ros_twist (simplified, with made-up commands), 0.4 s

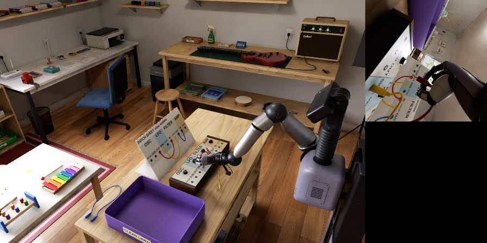R 604 -9 145, 79 -48 -40, 57 81 16, 1, tips 15 28 90, 16 46 91, 5 38 52, -8 36 47. Base. Camera 143 1022 1068, 40 -76 -52, -90 -44 -4

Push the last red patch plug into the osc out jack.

twist: {linear: {x: 0.005, y: -0.008, z: -0.052}, angular: {x: -0.12, y: -0.06, z: -0.01}}
gripper: {position: 0.000}
thumb: {thumb_x: 0.000, thumb_y: 0.000, thumb_z: 0.000}
index: {index_x: 0.000, index_y: 0.000, index_z: 0.000}
middle: {middle_x: 0.000, middle_y: 0.000, middle_z: 0.000}
ring: {ring_x: 0.000, ring_y: 0.000, ring_z: 0.000}
cmd_vel: {linear: {x: 0.000, y: 0.000}, angular: {z: 0.000}}
